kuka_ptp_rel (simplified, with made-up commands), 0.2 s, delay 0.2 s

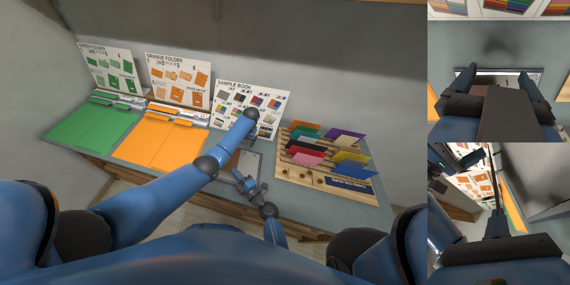R joints -5 -35 125 72 -31 -154, 400 -77 87, 81 57 -16, -24 6 -97, 1. L joints -35 48 53 -2 -96 10, 601 -140 63, 9 -2 -100, -41 -91 -2, 94. Torso joints 655. Base. Camera 103 4 731, 58 3 -81, 6 -100 0

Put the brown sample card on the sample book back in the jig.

R: PTP_REL {A1 -0.95, A2 0.21, A3 -1.32, A4 1.03, A5 1.70, A6 -1.19}
R: GRIP(0.2)
L: PTP_REL {A1 -0.01, A2 -0.07, A3 0.16, A4 -0.01, A5 -0.08, A6 0.01}
